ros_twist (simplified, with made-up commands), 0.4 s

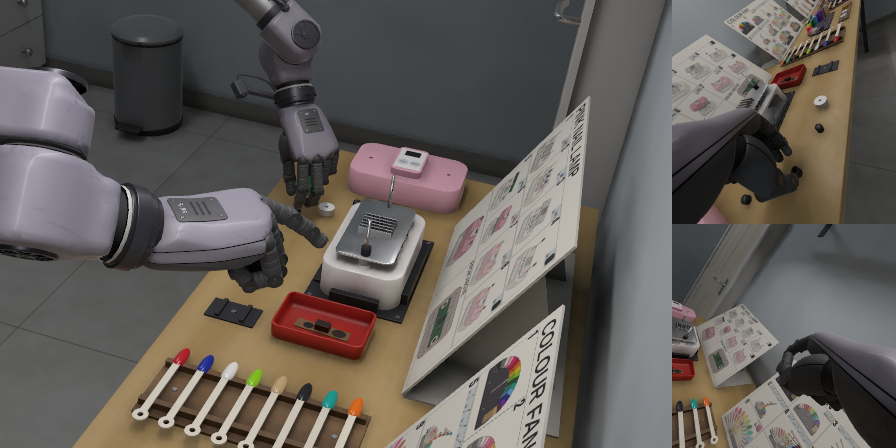R 329 -200 293, 35 33 -88, 64 60 48, 0, tips 32 78 95, 26 110 122, 5 41 64, -11 37 59, -27 36 54. L 177 368 42, 0 -1 -100, -71 70 -1, 24, tips 15 -27 124, 22 -66 125, 5 -66 125, -11 -40 66, -27 -38 59. Base. Camera 540 -801 759, -21 82 -53, 95 30 10

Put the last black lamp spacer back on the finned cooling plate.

right_twist: {linear: {x: 0.000, y: 0.000, z: 0.000}, angular: {x: 0.00, y: 0.00, z: 0.00}}
right_gripper: {position: 0.000}
right_thumb: {thumb_x: 0.000, thumb_y: 0.000, thumb_z: 0.000}
right_index: {index_x: 0.000, index_y: 0.000, index_z: 0.000}
right_middle: {middle_x: 0.000, middle_y: 0.000, middle_z: 0.000}
right_ring: {ring_x: 0.000, ring_y: 0.000, ring_z: 0.000}
right_little: {little_x: 0.000, little_y: 0.000, little_z: 0.000}
left_twist: {linear: {x: -0.001, y: 0.000, z: -0.008}, angular: {x: 0.00, y: 0.00, z: 0.00}}
left_gripper: {position: 0.025}
left_thumb: {thumb_x: 0.000, thumb_y: 0.000, thumb_z: 0.000}
left_index: {index_x: 0.000, index_y: 0.000, index_z: 0.000}
left_middle: {middle_x: 0.000, middle_y: 0.000, middle_z: 0.000}
left_ring: {ring_x: 0.000, ring_y: 0.000, ring_z: 0.000}
left_little: {little_x: 0.000, little_y: 0.000, little_z: 0.000}
cmd_vel: {linear: {x: 0.000, y: 0.000}, angular: {z: 0.000}}
